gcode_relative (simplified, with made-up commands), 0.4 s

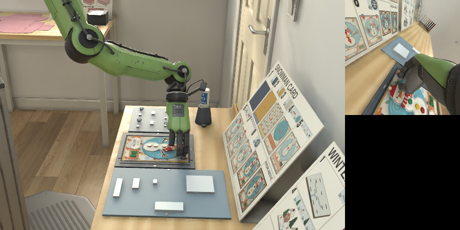R 331 -523 24, -1 3 -100, -52 -86 -2, 17, tips 11 33 123, 24 65 126, 6 65 125, -10 40 66. Base. Camera -261 -1350 645, 50 74 -45, 83 -55 2

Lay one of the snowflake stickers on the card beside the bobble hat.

G91 G1 X0.1 Y0.7 Z-1.0 A0.5 B0.0 C-0.2 S23.0
M100 (thumb) 3.3 -2.3 0.2
